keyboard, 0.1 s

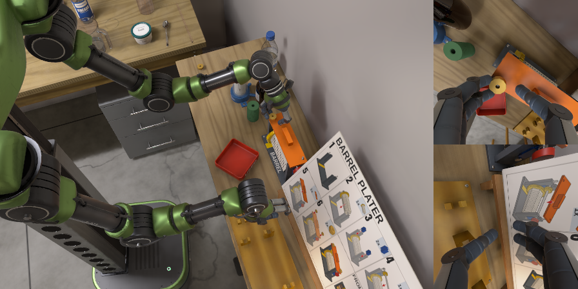R 111 1233 427, 62 76 18, 73 -65 21, 23, tips 0 -21 145, 12 20 146, -12 19 147. L 117 1185 751, 0 100 0, 72 0 -69, 34, tips 0 24 145, 12 -30 148, -12 -24 147. Base. Camera 1356, -6 87 48, 100 7 0

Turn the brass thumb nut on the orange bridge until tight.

R> d1 f1 L> a11 w6 x4
